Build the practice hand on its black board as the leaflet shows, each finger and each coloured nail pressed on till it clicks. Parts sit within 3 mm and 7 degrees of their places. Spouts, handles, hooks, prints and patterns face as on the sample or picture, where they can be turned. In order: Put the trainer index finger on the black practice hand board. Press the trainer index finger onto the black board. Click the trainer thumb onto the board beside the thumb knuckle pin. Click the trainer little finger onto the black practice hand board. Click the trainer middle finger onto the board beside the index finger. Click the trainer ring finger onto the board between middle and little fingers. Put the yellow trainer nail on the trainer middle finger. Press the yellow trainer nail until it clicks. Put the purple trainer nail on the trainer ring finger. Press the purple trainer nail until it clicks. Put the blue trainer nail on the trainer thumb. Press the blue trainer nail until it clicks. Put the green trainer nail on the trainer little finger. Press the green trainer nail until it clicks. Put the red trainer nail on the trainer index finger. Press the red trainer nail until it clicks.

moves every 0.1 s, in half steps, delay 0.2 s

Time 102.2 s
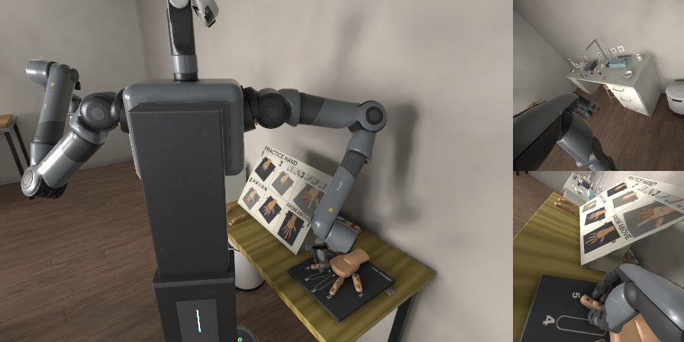C525 R555674435500600500497500600020t516529623i525565625m506565624r487540562e580552453 L333571506500600499511499401096t517513622i529394623m506393625r482393621e345593430

Rr500500503
hold
hold
R500490500t501494500i501506500m500506500
R500480500i501507500m500507500
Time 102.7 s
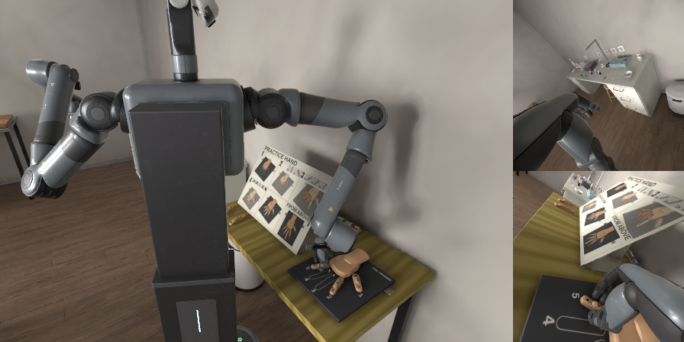C525 R555673435500600500497500600020t516528623i525565625m506565624r487540566e580551453 L333571506500600499511499401096t517513622i529394623m506393625r482393621e345593430

R501474498502498501500
R501472496502492501500
R504472495500484500500t500499500
R504474493500478500500
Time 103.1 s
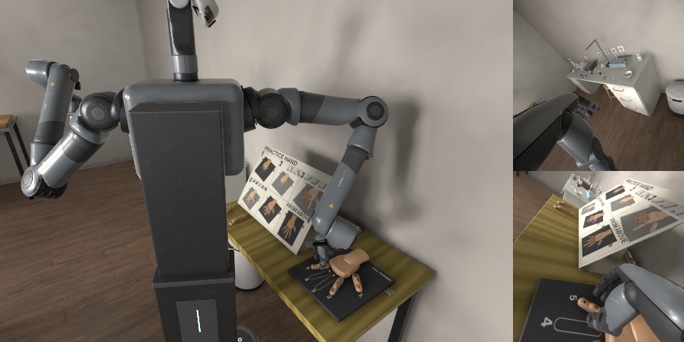C525 R555669434500600501496499600032t517523623i526571625m506571624r487540567e581546452 L333571506500600499511499401096t517513622i529394623m506393625r482393621e345593430

R504474493501472502500
R504472493501466502500
R504470495501464502500
R501470498501464504500
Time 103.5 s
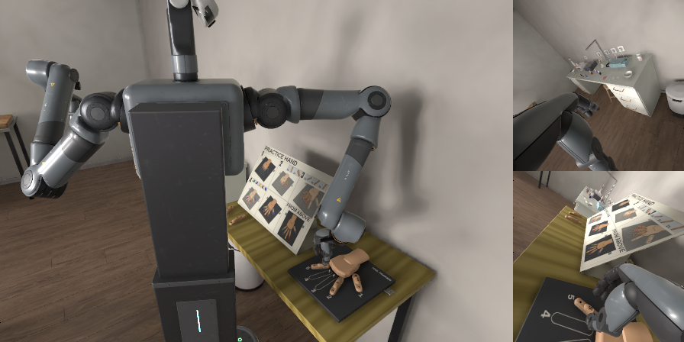C525 R556663433499600501478499597033t517522623i526571625m506572624r487540567e581539452 L333571506500600499511499401096t517513622i529394623m506393625r482393621e345593430

R498472499501464504500
R496474501501462504500
R493474502503462505500
R493474502503464505500
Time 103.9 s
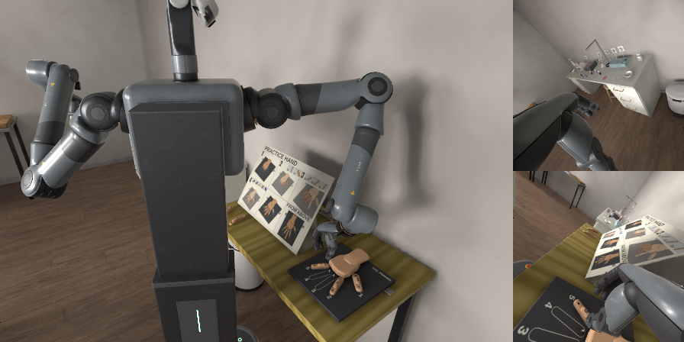C525 R555657432497600501452498588033t517522623i526571625m506572624r487540567e580530452 L333571506500600499511499401096t517513622i529394623m506393625r482393621e345593430

R491476504503464505500
R490478507503464505500
R487478509505464505500
R485478510505464505500
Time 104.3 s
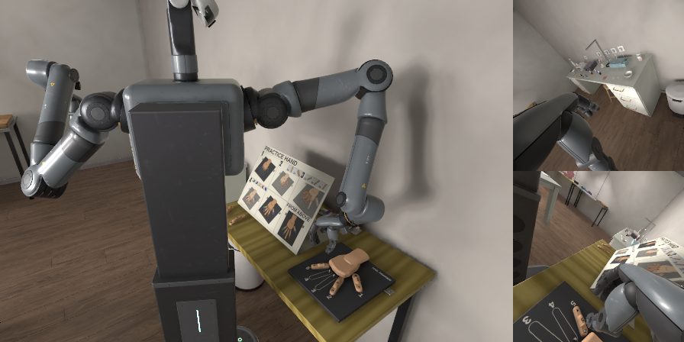C525 R553651433494600501429495570033t517522623i526571625m506572624r487540567e578522451 L333571506500600499511499401096t517513622i529394623m506393625r482393621e345593430

R485478510503464505500
R484480512503464503500
R482480513505464504500
R479480515505464504500
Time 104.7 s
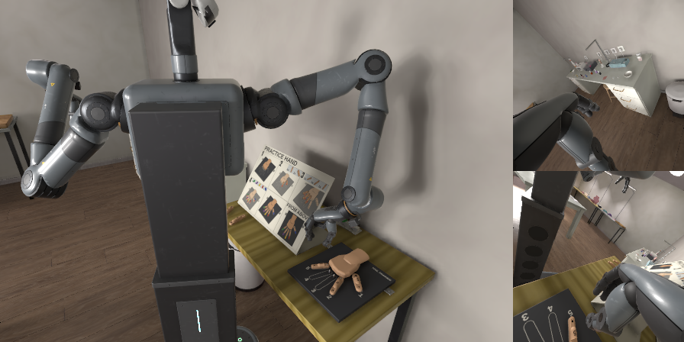C525 R550646435491600501413491548033t517522623i526571625m506572624r487540567e576516451 L333571506500600499511499401096t517513622i529394623m506393625r482393621e345593430

R479482515505464504500
R477484516505464504500
R476484518505464504500
R476484518505464504500
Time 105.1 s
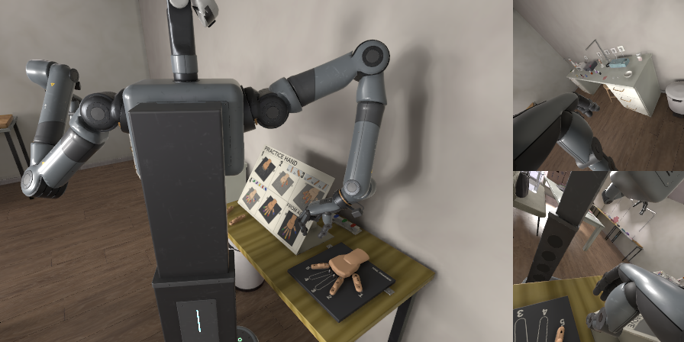C525 R546642438488599502403488522033t517522623i526571625m506572624r487540567e573511451 L333571506500600499511499401096t517513622i529394623m506393625r482393621e345593430

R474484520505464504500
R471486521505464504500
R469486520506464502500
R471486521506464502500
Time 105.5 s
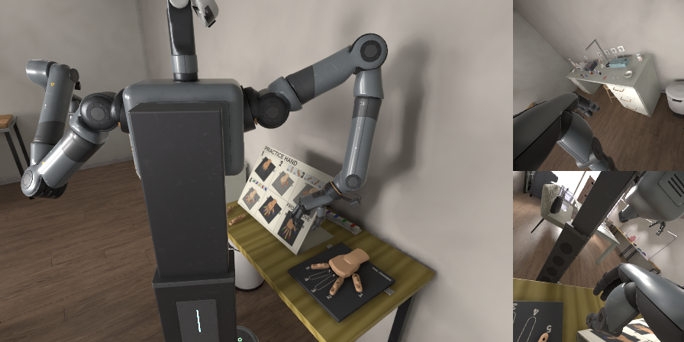C525 R540639443486599502401486494033t517522623i526571625m506572624r487540567e571507452 L333571506500600499511499401096t517513622i529394623m506393625r482393621e345593430

R469488522506464502500
R468490524506464502500
R471492521504468501500
R476492518504474501500
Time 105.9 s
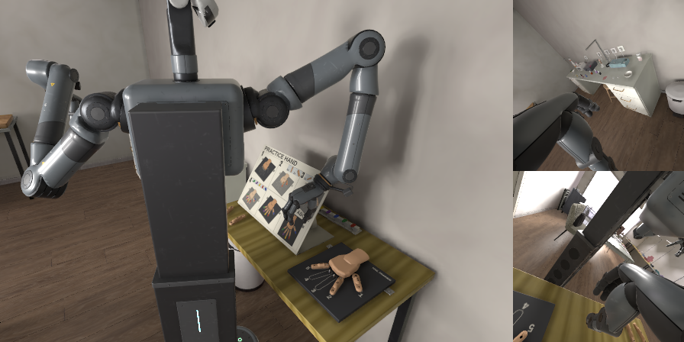C525 R533636448484599503407486467033t517522623i526571625m506572624r487540567e570505454 L333571506500600499511499401096t517513622i529394623m506393625r482393621e345593430

R487496511502486501500
hold
hold
hold
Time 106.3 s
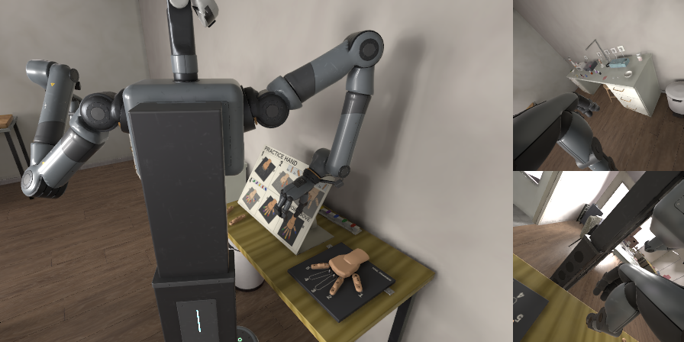C525 R529635451484599502413487452033t517522623i526571625m506572624r487540567e570505455 L333571506500600499511499401096t517513622i529394623m506393625r482393621e345593430

R492498506502492501500
R484496512504484501500
R476494518504478499500e504506501
R471494523504472499500
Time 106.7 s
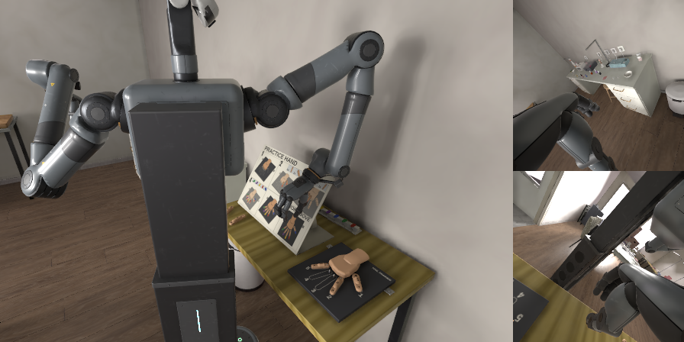C525 R528635452484599502415487448033t517522623i526571625m506572624r487540567e570506456 L333571506500600499511499401096t517513622i529394623m506393625r482393621e345593430

R466494526504468499500
R464496525504466499500
R463496527504464499500
R461496528504464499500
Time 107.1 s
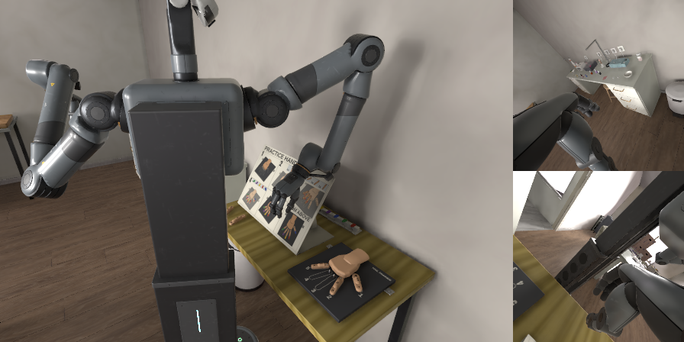C525 R521633456484599502428490431033t517522623i526571625m506572624r487540567e572509457 L333571506500600499511499401096t517513622i529394623m506393625r482393621e345593429

R460498530505464497500
R460500532505464497500
R460502532505466497500
R460504532505466497500
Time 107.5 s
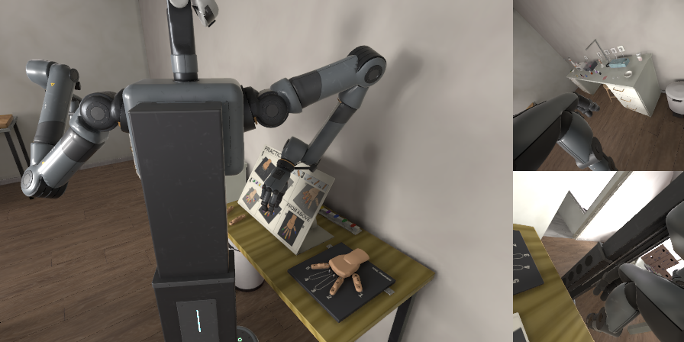C525 R512633463485599502450494414033t517522623i526571625m506572624r487540567e577523459 L333571506500600499511499401096t517513622i529394623m506393625r482393621e345593430

R459504534505464497500
R459506536505464495500
R457508535505464495500
R455508535504464495500
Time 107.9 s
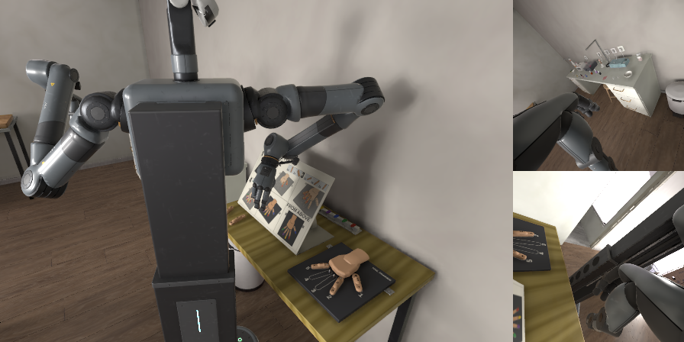C525 R503633470486599502474498403033t517522623i526572625m506572624r487540567e579547464 L333571506500600499511499401096t517513622i529394623m506393625r482393621e345593430

R453510534504466495500
R455514535504466495500
R455516535504464495500
R455518535504464495500
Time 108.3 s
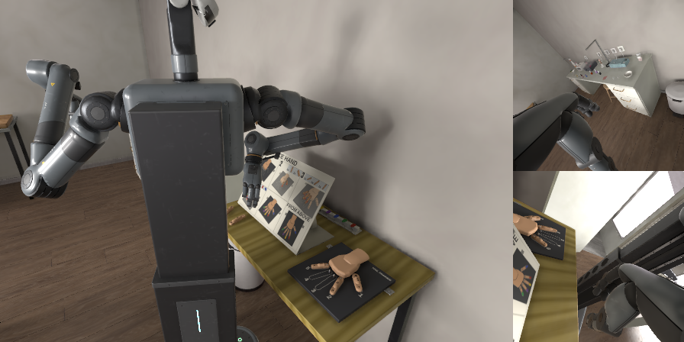C525 R494636478490599502500502400033t517522623i526572625m506572624r487540567e571568477 L333571506500600499511499401096t517513622i529394623m506393625r482393621e345593430

R455522535502464494500
R455526535502466494500
R455530535502466494500
R457534535501464496500e427518560
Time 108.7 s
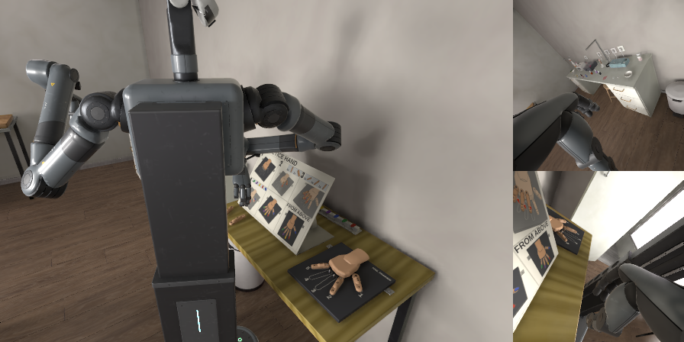C525 R484640486494600501527503404033t517522623i526572625m506572624r487540567e556579490 L333571506500600499511499401096t517513622i529394623m506393625r482393621e345593429

R460540537501464496500e426502562
R463544535501466496500e425494558
R466552532501466496500e426494548
R470556531501468496500
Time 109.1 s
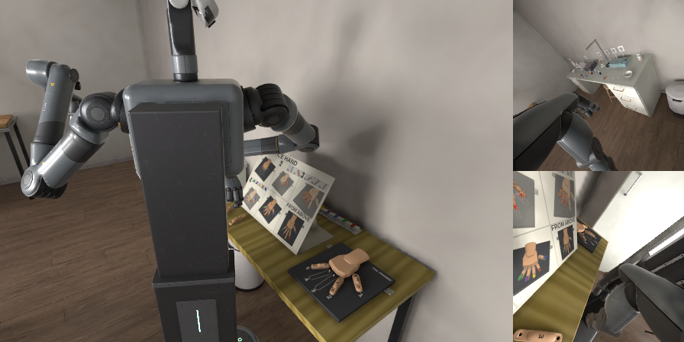C525 R475648494498600500552501415033t517522623i526572625m506572624r487540567e539581503 L333571506500600499511499401096t517513622i529394623m506393625r482393621e345593430

R478554525501472498500
R485546516500478500500
R493534510502486501500
R496524507502492501500
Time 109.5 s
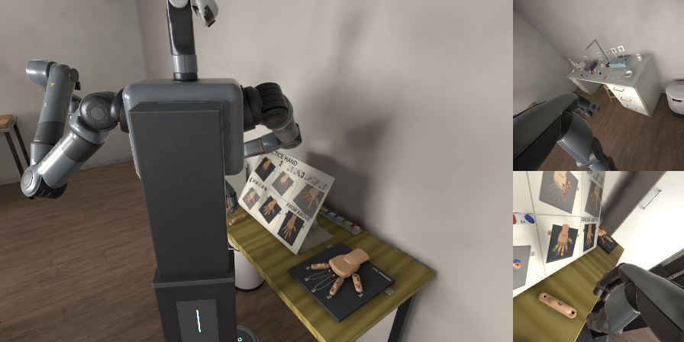C525 R469660500500600500570500429033t517522623i526572625m506572624r487540567e527583508 L333571506500600499511499401096t517513622i529394623m506393625r482393621e345593429

R499512504
hold
hold
hold
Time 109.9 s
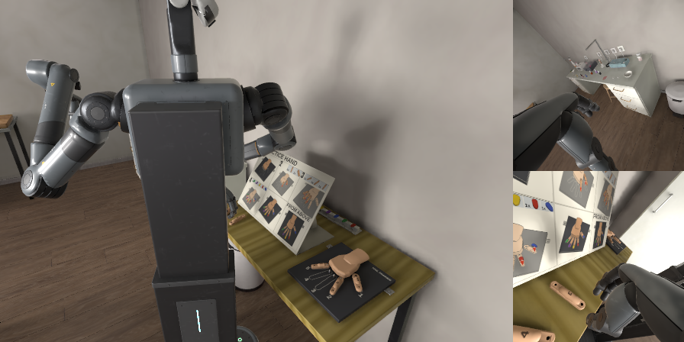C525 R468664501500600500574500432033t517522623i526572625m506572624r487540567e525584508 L333571506500600499511499401096t517513622i529394623m506393625r482393621e345593430

R503500503t500499500i500501500m500501500
R509502507
R520506512
R528508518t500499500
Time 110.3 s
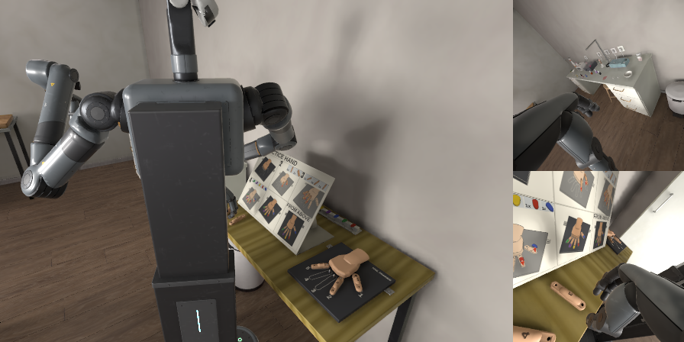C525 R469665502500600500574500432034t517522623i526572625m506572624r487540567e525583508 L333571506500600499511499401096t517513622i529394623m506393625r482393621e345593430

R533514522
R535520522
R530526519
R519530514
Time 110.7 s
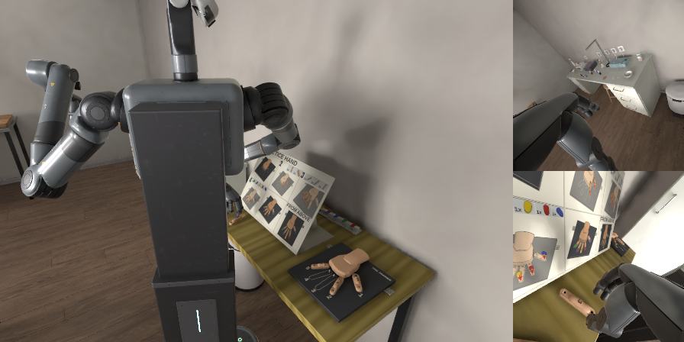C525 R476668506500600500574500432035t517521623i526572625m506573624r487540567e529582508 L333571506500600499511499401096t517513622i529394623m506393625r482393621e345593430

R510534507
R503534503
R502526501
R500516500
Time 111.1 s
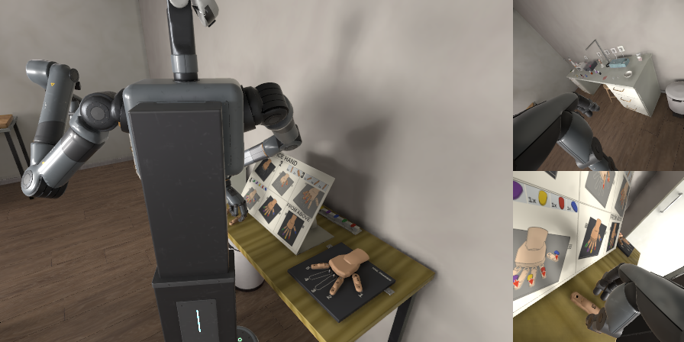C525 R479675508500600500574500432035t517521623i526572625m506573624r487540567e529584506 L333571506500600499511499401096t517513622i529394623m506393625r482393621e345593430

hold
R500504500
hold
hold
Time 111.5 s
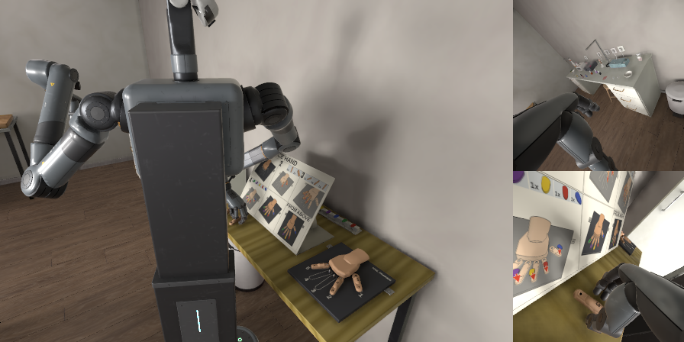C525 R479676509500600501574500432035t517522623i526573625m506573624r487540567e528584506 L333571506500600499511499401096t517513622i529394623m506393625r482393621e345593429

R500502500
R500498500
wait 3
Rt500505500i500495500m500496500
hold
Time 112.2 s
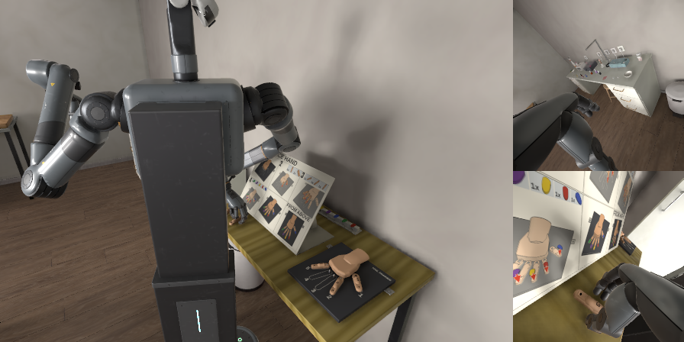C525 R479676509500600500574500432035t517521623i526573625m506573624r487540567e528584506 L333571506500600499511499401096t517513622i529394623m506393625r482393621e345593430

Ri500495500m500496500
Rt500504500i500495500m500496500
Rt500503500i500495500m500496500
Rt500503500i500495500m500496500
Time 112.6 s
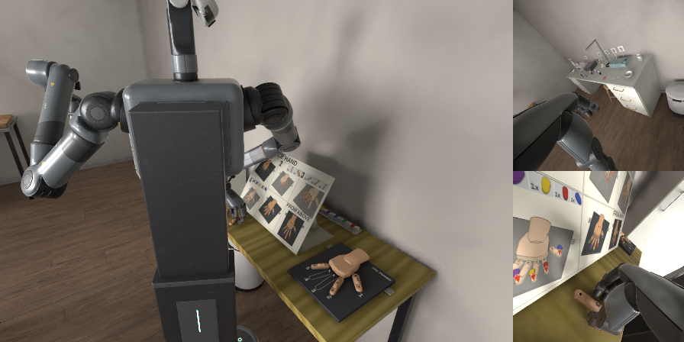C525 R479676509500600500574500432025t517526623i525567625m506568624r487540567e528584506 L333571506500600499511499401096t517513622i529394623m506393625r482393621e345593430

Rt500503500i500495500m500496500
Rt500504500i500495500m500496500
Rt500504500i499495500m500496500
Rt500499500i500499500m500496500
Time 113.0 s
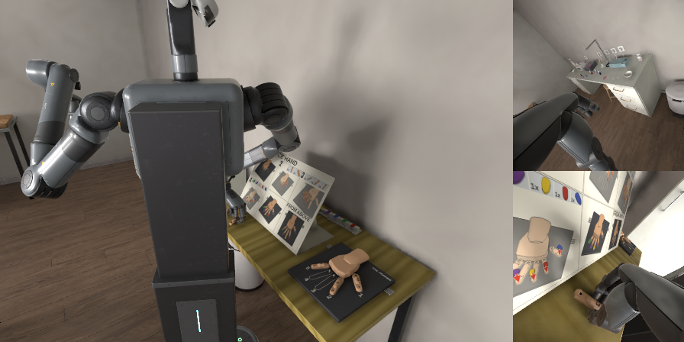C525 R479676509500600500574500432017t517529624i525561625m506563624r487540567e528584506 L333571506500600499511499401096t517513622i529394623m506393625r482393621e345593430

Rt500501499i500498499m500501500
Rt501513496i499493497m500496498r500500499
Rt503526491i499487495m500491495r500500497
Rt504533487i499483494m500486493
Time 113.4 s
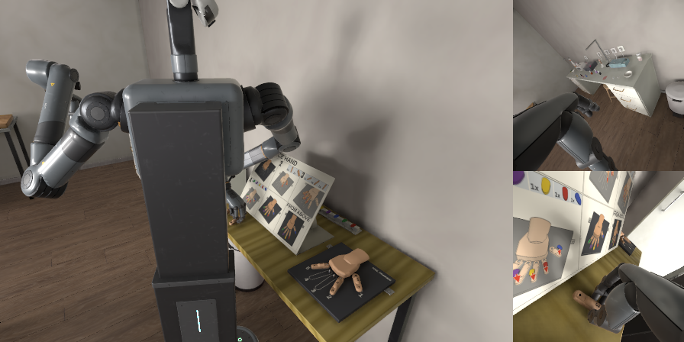C525 R479676509500600500574500432015t517530623i525560625m506562624r487540566e528584506 L333571506500600499511499401096t517513622i529394623m506393625r482393621e345593430

R500496500t504531487r500500497
R500488500i499483493r500500497
R501478498m500486494r500500497
R500470494500504500500r500500497
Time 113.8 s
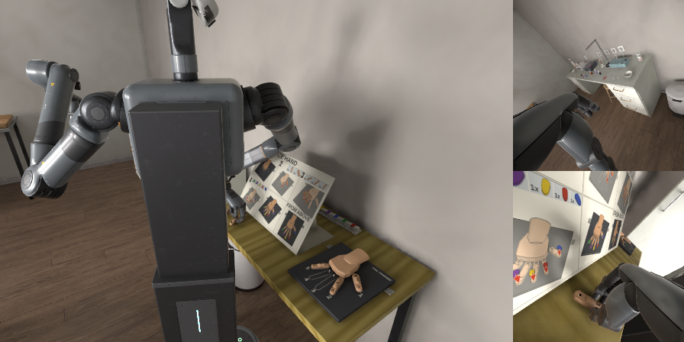C525 R478675509500600500574500432012t516533623i525560625m506561624r487540563e529584506 L333571506500600499511499401096t517513622i529394623m506393625r482393621e345593430

R498462485500510500500
R497454474498516499500r500501497
R502450465498524499500
R506448458500530500500
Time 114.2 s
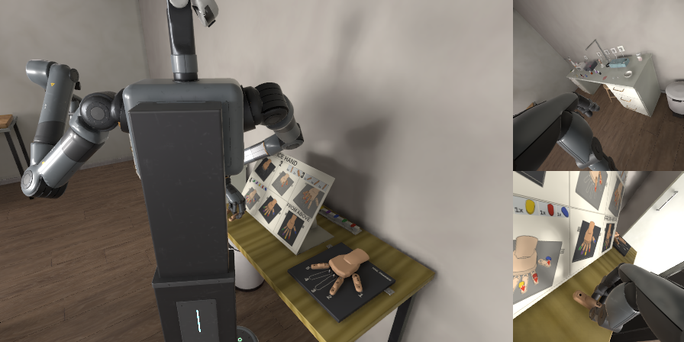C525 R478667505500600500569500428012t516533623i525560625m506561624r487540559e533581507 L333571506500600499511499401096t517513622i529394623m506393625r482393621e345593430

R511448455500532500500t505529488m500485493r500501498
R516452457500534500500
R522458458498536499500
R524462461498536499500
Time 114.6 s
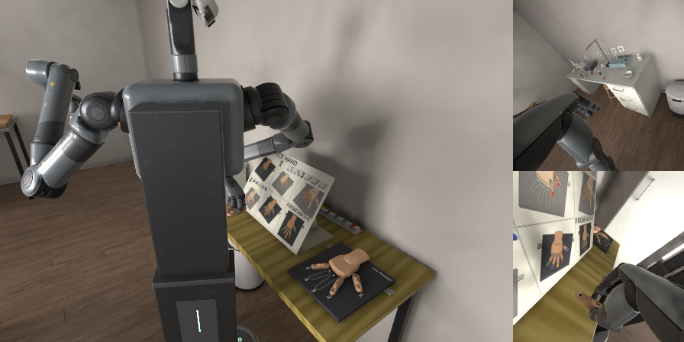C525 R480656496500600501550501413012t516532623i525559625m506561624r487542557e543579503 L333571506500600499511499401096t517513622i529394623m506393625r482393621e345593430

R527466462498536499500
R529470463500536500500
R531472463500534500500
R533476464498534499500
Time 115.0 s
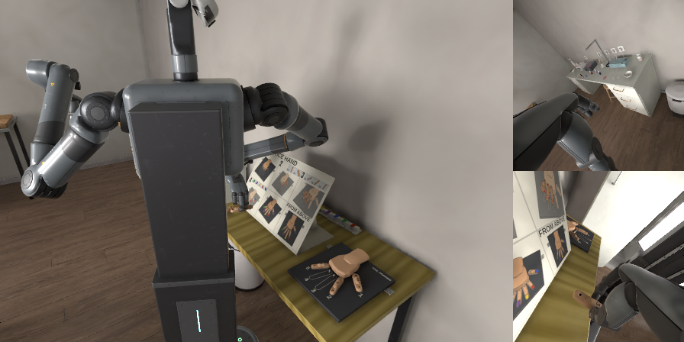C525 R486648488500600501524501403012t517532623i525559625m506561624r487542556e556574495 L333571506500600499511499401096t517513622i529394623m506393625r482393621e345593430

R535478466498536499500
R537480467500536500500
R538482467500534500500
R539482465499534502500
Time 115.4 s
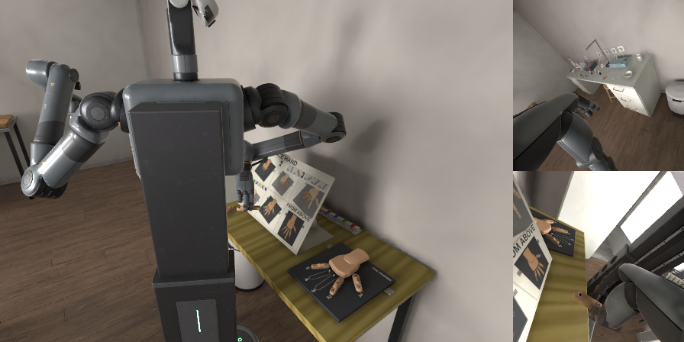C525 R494643480500600501498501400012t517532623i525559625m506561624r487542556e568566485 L333571506500600499511499401096t517513622i529394623m506393625r482393621e345593430

R539484465499536502500
R539486465500536500500
R539490465498534499500
R539490465498534499500
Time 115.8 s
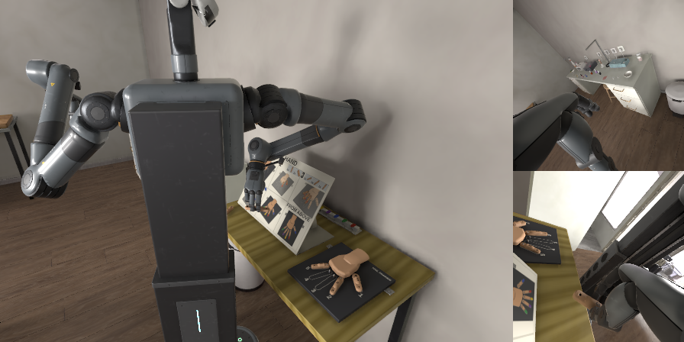C525 R502640473500600501471501404012t517532623i525559625m506561624r487542556e577551472 L333571506500600499511499401096t517513622i529394623m506393625r482393621e345593430

R540490468500536500500
R540492468499536502500
R539492465499534502500
R538494467500534500500
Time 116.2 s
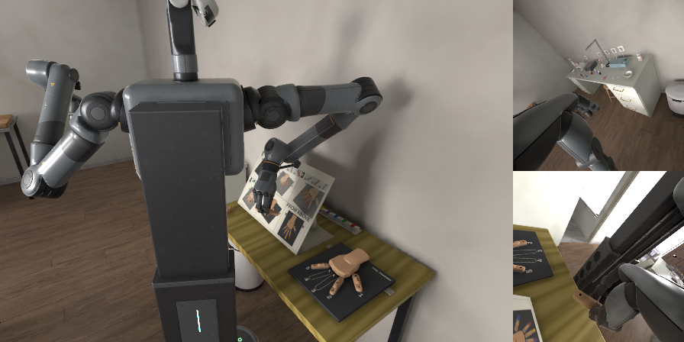C525 R511638465500600500447500415012t517532623i525559625m506561624r487542556e579532462 L333571506500600499511499401096t517513622i529394623m506393625r482393621e345593430

R537496471500532500500
R532496474500528500500
R522498481500520500500
R510500493
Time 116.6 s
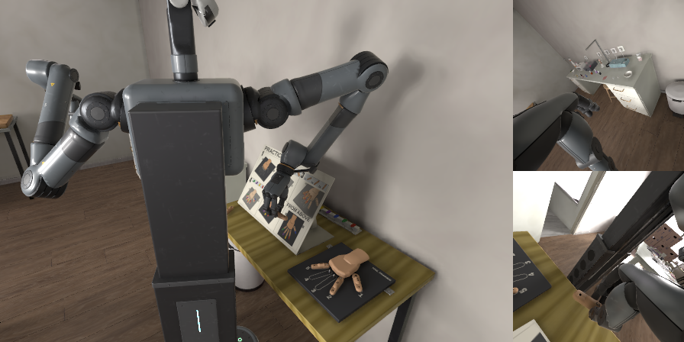C525 R519637459500600500428500430012t517532623i525559625m506561624r487542556e576516457 L333571506500600499511499401096t517513622i529394623m506393625r482393621e345593430

hold
hold
R500500500
R504498495500504500500
R512498487500512500500
